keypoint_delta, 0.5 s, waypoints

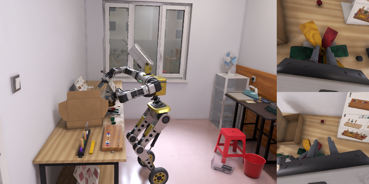R -385 552 2219, -62 71 -33, -47 0 88, 32. L -311 721 2112, -66 74 10, 15 0 99, 23. Base. Camera 800, 1 26 97, 100 -3 0

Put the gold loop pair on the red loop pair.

R500500500 L500513500496501478503501523 B500500500
